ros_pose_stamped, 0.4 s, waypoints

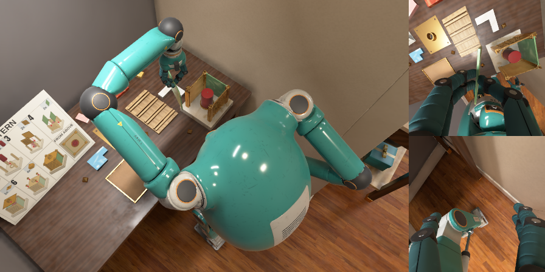R 36 -259 577, 40 -1 -91, -54 -81 -23, 126, tips 0 -75 146, 12 74 147, -12 74 147. L 395 -20 1096, -2 5 -100, -30 -95 -4, 0, tips 0 8 144, 12 -6 146, -12 -7 146. Base. Camera -144 363 2012, 30 -31 -90, -68 -74 3
right_pose: {position: {x: 0.0361, y: -0.2587, z: 0.5768}, orientation: {x: -0.931, y: 0.302, z: -0.198, w: 0.057}}
right_gripper: {position: 0.1261}
right_thumb: {thumb_x: 0.0000, thumb_y: -0.0750, thumb_z: 0.1456}
right_index: {index_x: 0.0115, index_y: 0.0737, index_z: 0.1467}
right_middle: {middle_x: -0.0115, middle_y: 0.0737, middle_z: 0.1467}
left_pose: {position: {x: 0.3951, y: -0.0202, z: 1.0956}, orientation: {x: -0.988, y: 0.153, z: 0.014, w: 0.024}}
left_gripper: {position: 0.0000}
left_thumb: {thumb_x: 0.0000, thumb_y: 0.0081, thumb_z: 0.1443}
left_index: {index_x: 0.0115, index_y: -0.0063, index_z: 0.1461}
left_middle: {middle_x: -0.0115, middle_y: -0.0066, middle_z: 0.1459}
base: {forward: 0.0000, left: 0.0000, turn_left: 0.000}

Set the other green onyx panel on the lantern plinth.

right_pose: {position: {x: 0.0360, y: -0.2588, z: 0.5768}, orientation: {x: -0.931, y: 0.302, z: -0.198, w: 0.057}}
right_thumb: {thumb_x: 0.0000, thumb_y: -0.0749, thumb_z: 0.1456}
right_index: {index_x: 0.0115, index_y: 0.0736, index_z: 0.1468}
right_middle: {middle_x: -0.0115, middle_y: 0.0736, middle_z: 0.1468}
left_pose: {position: {x: 0.3396, y: -0.0987, z: 1.0878}, orientation: {x: -0.995, y: -0.093, z: 0.006, w: 0.036}}
left_thumb: {thumb_x: 0.0000, thumb_y: -0.0178, thumb_z: 0.1280}
left_index: {index_x: 0.0115, index_y: 0.0156, index_z: 0.1342}
left_middle: {middle_x: -0.0115, middle_y: 0.0139, middle_z: 0.1341}
